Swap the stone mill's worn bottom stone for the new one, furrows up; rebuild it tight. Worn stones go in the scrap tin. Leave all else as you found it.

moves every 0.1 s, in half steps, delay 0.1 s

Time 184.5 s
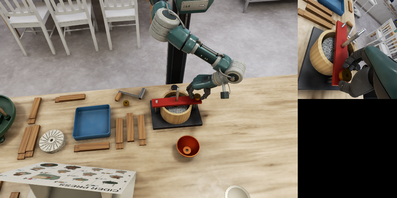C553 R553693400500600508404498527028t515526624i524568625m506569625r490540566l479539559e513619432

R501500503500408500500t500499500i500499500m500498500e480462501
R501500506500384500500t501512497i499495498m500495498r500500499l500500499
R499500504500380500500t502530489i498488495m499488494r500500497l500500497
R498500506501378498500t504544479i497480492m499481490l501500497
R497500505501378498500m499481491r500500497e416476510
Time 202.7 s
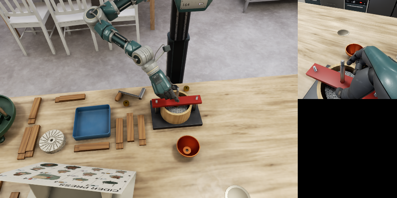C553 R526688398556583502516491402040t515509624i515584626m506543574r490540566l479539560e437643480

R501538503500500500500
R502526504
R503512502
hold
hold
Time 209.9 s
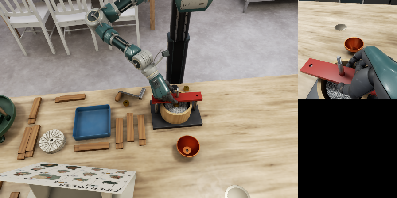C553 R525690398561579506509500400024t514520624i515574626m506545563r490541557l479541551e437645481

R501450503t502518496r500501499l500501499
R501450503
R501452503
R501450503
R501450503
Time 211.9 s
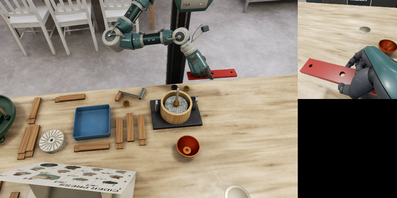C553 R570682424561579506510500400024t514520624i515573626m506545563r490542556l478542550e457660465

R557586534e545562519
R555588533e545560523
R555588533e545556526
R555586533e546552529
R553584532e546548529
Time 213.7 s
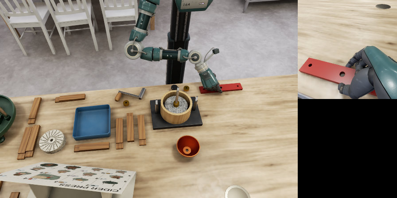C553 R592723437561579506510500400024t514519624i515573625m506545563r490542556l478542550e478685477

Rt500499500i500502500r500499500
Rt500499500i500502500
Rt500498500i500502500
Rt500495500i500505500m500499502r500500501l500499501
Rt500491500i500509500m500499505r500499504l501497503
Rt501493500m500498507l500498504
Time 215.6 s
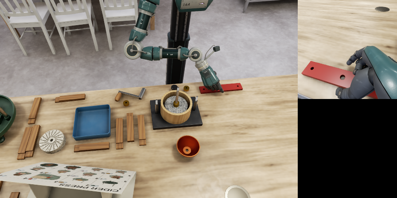C553 R592717437561579506510500400040t515509624i515585626m506543574r490540566l479539560e478684475

hold
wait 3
R502500501
R503502499
hold
hold
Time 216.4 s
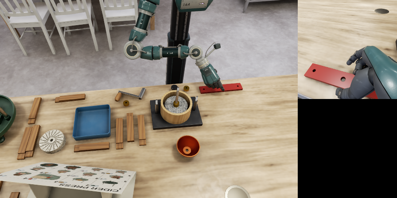C553 R592715437561579506510500400040t515509624i515585626m506543574r490540566l479539560e478684475

hold
Ri500501500m500500501
Rt500495501i501506501m499501512
Rt500488500i505514500m498515535
Rt500482499i506517499m499537547
Rt500484498i506512498m501558537
Ri504508498m502543518
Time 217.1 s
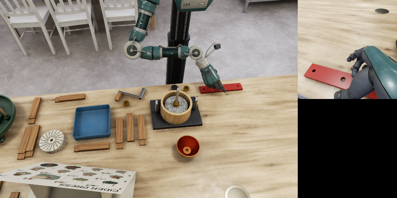C553 R592715437561579506510500400064t515498625i519598626m505556609r490540566l479539560e478684474

Rm502528502
Rm500512499
Rm500507499
hold
hold
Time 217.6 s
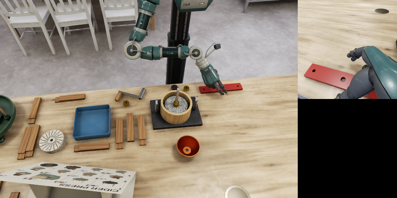C553 R592715437561579506510500400096t515488623i523606624m506606625r490540566l479539560e478684474

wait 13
R485492497498500503500t500507501i500494501m500498500e484488491
R465484491495500507500t500512501i500487501m500492500e467476487
R438474481491498513500t500516501i500484501m500488500e447462485
R419468476488496518500t500513500i500486500m500488500e436452487
R406462471484494523500t500513500i500487500m500488500e429442487
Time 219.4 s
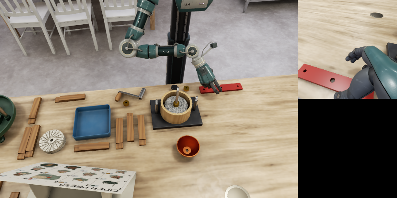C553 R582712434556583503511496401077t515502624i523591625m506597625r490540566l479539560e472680473

R404460470482492526500t500514500i500487500m500488500e428436492
R404460470478492529500t500514500i500487500m500488500e429434497
R406460471475492529500t500510500i500495500m500488500e431432506
R404462473474490528500t500503500i500496500m500489500e428430516
R403462472474488528500t500502500i500498500m500495500
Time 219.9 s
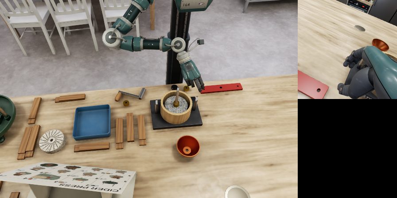C553 R557702425535593489519481404042t515520624i523575625m506578625r490540566l479539560e455664471

R404462470473488525500t500498500i501500500m500501500
R404460470472488522500t500505499i500498500m500498499r500500499l500500499
R407464473476488520500t500501500i500499500m500497500r499500500l501500500
R413466474480490515500t500505500i500498500m500497500
R434474479486492510500t501511498i499494499m500495499r500501498l500501498
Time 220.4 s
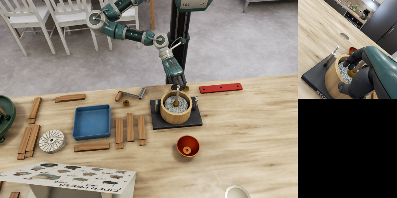C553 R531693417518594471535466412036t515522624i524572625m506573625r490540566l479539559e438647481

R456482487491496506500t500499500i500500501m500499500r500500501l500500501
R482492495i500501500r500500501l500500501
R496496499499500502500m500502501
hold
hold
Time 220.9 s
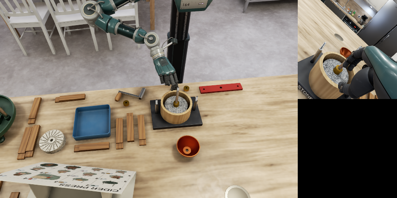C553 R523689414515593466538463415035t515521624i523572625m506572625r490540566l479539560e432639487

R499518504
R497538508
R497556508e502514504
R499558504
R503548502
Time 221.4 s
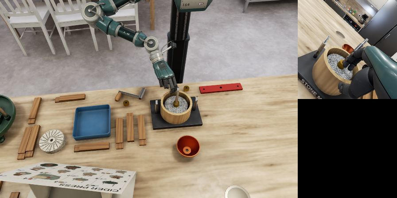C553 R522698414515593466538463415036t515521624i523572625m506572625r490540566l479539560e433641488

R503534502
R503516502
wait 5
R502498501
hold
hold
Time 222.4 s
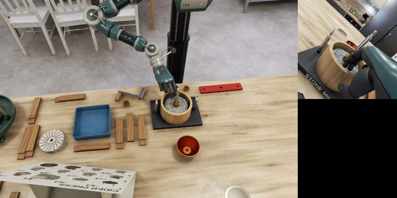C553 R522704414515593466538463415036t515521624i523572625m506572625r490540566l479539560e434644488

R501498503
hold
Rt500503500i500498500m500497500
Rt500505500i500496500m500495500
Rm500495500
Rt500504500i500496500m500495500
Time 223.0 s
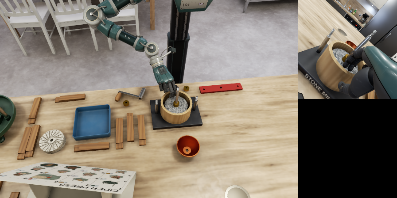C553 R522703414515593466538463415031t515523624i523570625m506570625r490540566l479539560e434644488

Rt500503500i500496500m500495500
Rt500503500i500496500m500495500
Rt500503500i500496500m500495500
Rt500504500i500496500m500495500
Rt500504500i500496500m500495500
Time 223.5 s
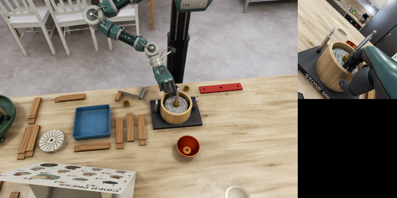C553 R522704414515593466538463415019t515529624i523564625m506562625r490540566l479539560e434644488

Rt500504500i500496500m500495500
Rt500504500i500496500m500494500
Rt500504500i500496500m500500499
Rt500502500i500496500
Rt500507498i499497499m500494497r500500499l500500499
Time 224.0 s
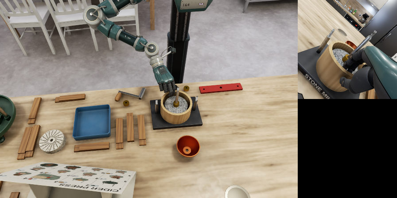C553 R522703414515593466538463415009t515533624i524559625m506557626r490540566l479539560e434644488

Rt502524490i498489495m499484493r500500497l500500498
Rt505538479i496481490m498477488l501500497
Rt506542475i496479489m497476486r500500497
Rt506540476i497479490r500500497l501501497
hold
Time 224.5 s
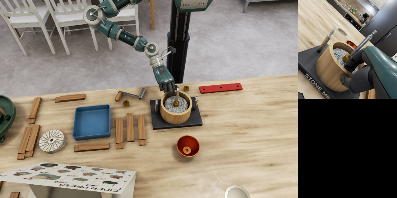C553 R522704414515593466538463415004t516537623i522557624m507556625r490540563l479539557e434644488

Rm497476486r500500497l500500498
Rt505539477r500500497l500500498
R502496501
R502486501r500501497l500501498
R502474501
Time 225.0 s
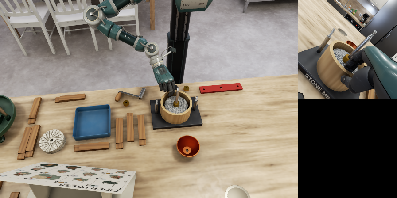C553 R522703414515593466539463415004t515538623i521557625m506556626r490540559l478540554e434644488

R503462502
R502454504t505538477i499478489m498475485r500501499l500501498
R501440506
R502428504
R503420502i499477489m498476485r500501499
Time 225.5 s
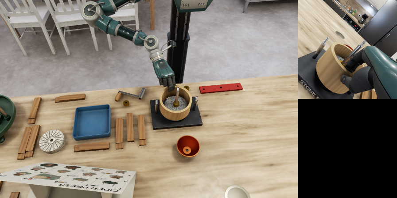C553 R522693415515593467538463415004t516538623i520558625m506556626r490542557l478542551e432640488

R502418501
R503420502
R503420502
R503420502t503538477i497478489r499501500e493464503
R503420502e493464503
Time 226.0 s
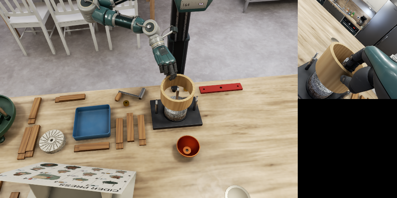C553 R522672414515593466538463415004t516538623i522558625m507556626r490542556l478542551e430632488

R501422503
R501426503
R503436502
R503454502
R503476502
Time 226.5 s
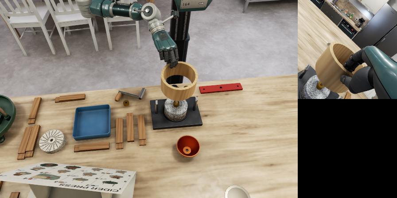C553 R522655414516593466538463415004t516537623i523558625m507556626r489543556l478542551e430626487

hold
R503496502497500501500t502538478m497475484
hold
R503498502
R503496502
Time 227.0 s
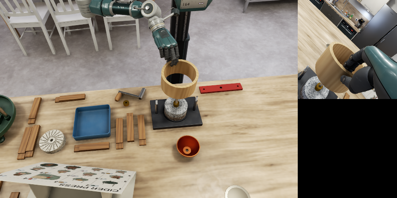C553 R522653414515593466538463415004t516537623i523558625m507556626r489543556l478542551e430625487

R509486504
R522474503
R550476505
R578486507497500501500e542520417
R599496508e562526399
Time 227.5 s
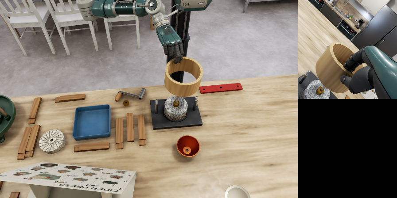C553 R530649415515593466538462415004t516537623i523558625m507556626r489543556l478542551e435627476

R605498509496498499500e577528395
R607498510496498499500e586528399
R604500511494500501500e596526406
R605500509e604522416
R604512511496500499500e605524429
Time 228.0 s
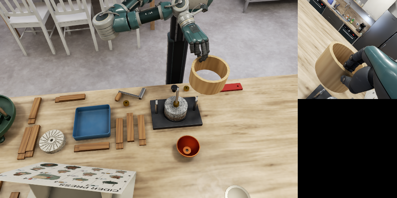C553 R554649416515592464538460417004t516537623i523558625m507556626r489543556l478542551e453633454

R602524510e602528444
R598532509496500499500e598532456
R592544510496500499500e591536470
R587556511496500499500e583542482
R579566508496500499500e571544493
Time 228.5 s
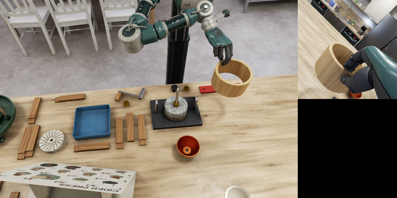C553 R579658418515591462538459417004t516537623i523558625m507556626r489543556l478542551e480640440

R573574507496500499500t502537479e563546500
R568578508497500498500e557546505
R568580508495500497500e556546510
R568580508e557544512
R568580508496500499500e557542515
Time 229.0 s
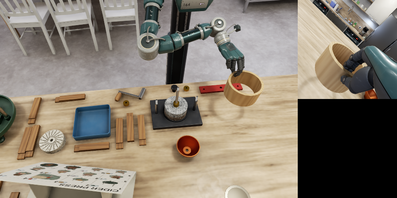C553 R597677419516590459538456418004t515537623i523557625m507556626r489543556l478542551e497652440

R568580508e558542518
R566580507496498499500e557540520
R563576507e556536521
R558570508e553532522
R542556507498500499500e541524518
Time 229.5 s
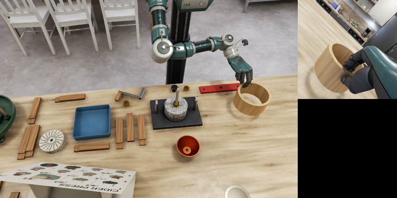C553 R614698420516589458539455420004t515537623i523557625m507556626r489543556l478542551e512662444

R524542504e523518513
R508530503e508512510
R501524503e502510508
Ri497479490m497474483e499504504
hold
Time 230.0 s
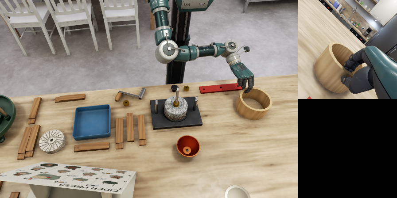C553 R618708421516589457538455420004t515537623i523557625m507556626r489543556l478542551e518666448

R501498503
Ri499476488
hold
hold
Ri496481491m497474482
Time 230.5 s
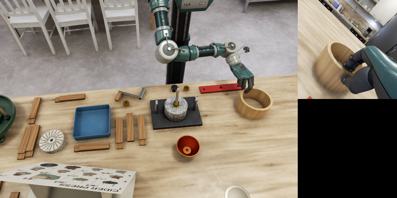C553 R618708421516589457538455420004t514537623i524555624m507556626r489543556l478542551e518667448

Ri496485493
Rt507539479i495487494
R499500502
Ri496485493m497473482
Rt509538479i497483491
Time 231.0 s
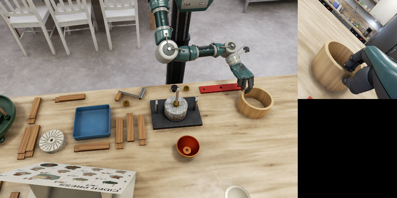C553 R618708421516589457538455420004t511537623i522555625m507557626r489543556l478542551e518667448

Rt504521492i498491496m499485492
Rt499500500i499500500m500499500
Rt500499500i501501500m500501500
Rt500499500i500501500m498502500
Rt501499499i500502499m499502499
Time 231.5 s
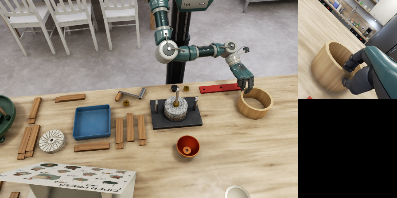C553 R618708421516589457538454420008t510534623i523557625m507558627r489543556l478542551e518667448

Rt501498500i500502500m500502500
Rt502492500i500510500m500510498r500498503l500499503
Rt503487501i501515501m500514499r501497504
Rt503489501i501512501m499511499r501498507l501498506
Rt502494501l501499504
Rr500500504l500500503
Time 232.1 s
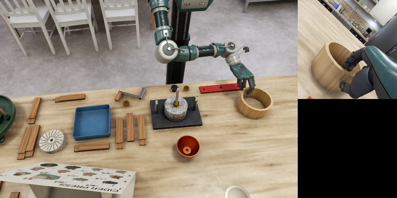C553 R618708421516589457538454420034t513523624i523571625m507572626r490540560l478540554e518667448

Rt501500500l500500502
Rr500500502
Rr500500502
Rl501500501
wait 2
R501490503l500499501
R501476503
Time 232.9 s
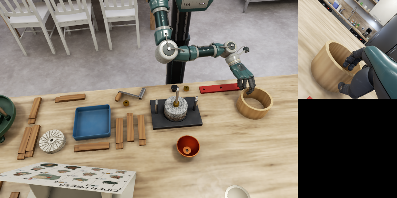C553 R618708421516589457538454420036t515521624i524572626m506573625r490540566l479540559e518667448

R501462503
R501456503
R500460500e502482487
R500472500e501484488
R502484501
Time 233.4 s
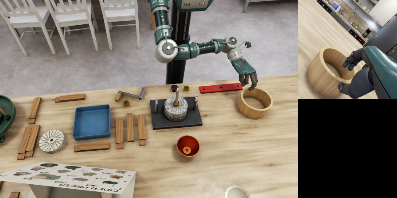C553 R618700421516589457538454420036t515521624i524572626m506573625r490540566l479539560e518664446

hold
hold
hold
Rt500498501i500503500
Rt500485502i500518499m500510500r500499505l500500501
Rt499466498i499536494m500525498r498509529l500500515
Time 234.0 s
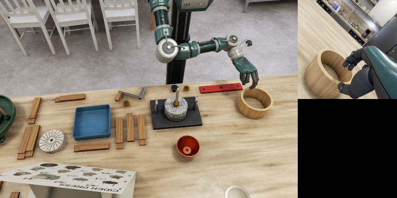C553 R618698421516589457538454420039t515520625i524574626m506573625r490540566l479539560e518663446

R501500503t500453488i498545487m499542491r496543547l497521541
Rt499458481i497537484m498545484r496578536l492563539
Rt498474484i498524486m498530487r498574513l490584509
Rt500489491m499516491r501546494l492562488
Rt502492494m500507496r502517493l498529480
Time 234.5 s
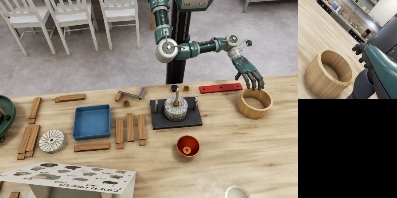C553 R618698421516589457538454420096t513469612i521627609m504626612r486615612l470609599e518663446

Rt502497496m500504497r501511494l501508491
Rt487507505i502494507m500494508r499494507l498496504
Rt481510506i502494507m500494508r498494507
Ri502494506m500494507r499494507
Rt492505502i500493506m500493507r500496505
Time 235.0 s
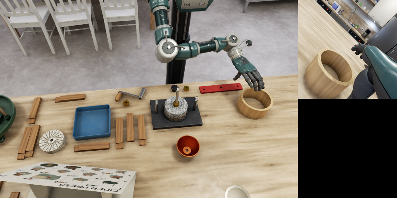C553 R618698421516589457538454420096t500472613i523625613m504625616r486620614l467616594e518663446

Ri500493505m500494506r500498503
Ri500495504m500497505r500499502
Ri500500501m500501501
Rm500502500r500501500
hold
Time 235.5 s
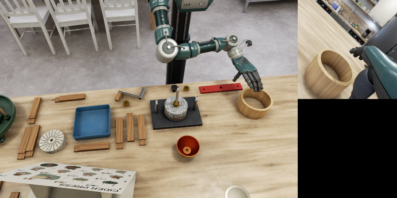C553 R618698421516589457538454420096t496475614i523619618m504621622r486619617l467615595e518663446

hold
R482492498503502499500
R460484492507506497500
R429474483510510492500e432490490
R408468478515514489500e411486492
R394460474519516486500e397484497
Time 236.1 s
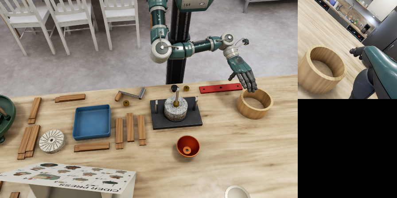C553 R608694418517590461533457416096t496475614i523619618m504621622r486619617l467615595e511662445

R390460473522518486500e395484505
R390460473520518485500e393482511
R393460472521520483500e393478518
R393460472521520480500e393474528
R394460474522518479500e393472536
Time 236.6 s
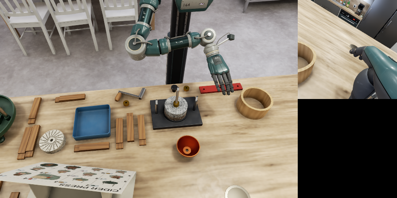C553 R580684411526593475513471405096t496475614i523619618m504621622r486619617l467615595e484658446

R392462474520518478500e391468542
R392462474518518478500e396464550
R392462474516516480500e397458558
R393462475515514479500e405456564
R398464476514512480500e413454566
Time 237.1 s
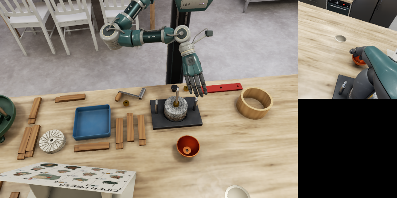C553 R552675404541590485494486401096t496475614i523619618m504621622r486619617l467615595e457649457

R404466478510510482500
R428472482505506489500
R452482489505504493500
R479490495
hold
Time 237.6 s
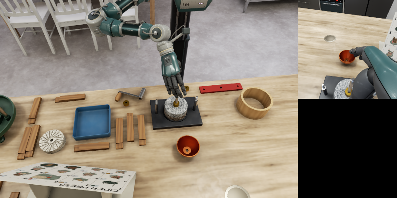C553 R533667399551586488487494401096t496475614i523619618m504621622r486619617l467615595e441639472

hold
hold
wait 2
R503502502
hold
hold
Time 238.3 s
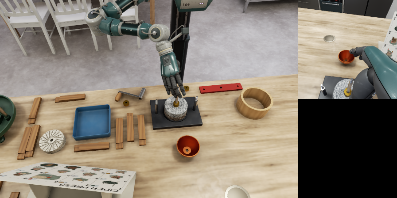C553 R533668399550586488487494401096t496475614i523619618m504621622r486619617l467615595e441639472

hold
R499516502
R497534501
R496560502
R499574502
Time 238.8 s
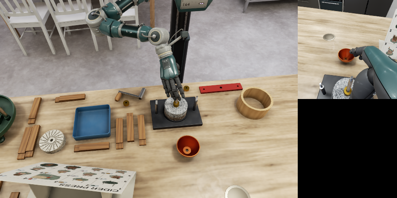C553 R532672399550586488487494401096t496475614i523619618m504621622r486619617l467615595e440641472

R502584504
R503584502e504528512
R503584502e505528511
R502584501e508530510
R503572502e508530510
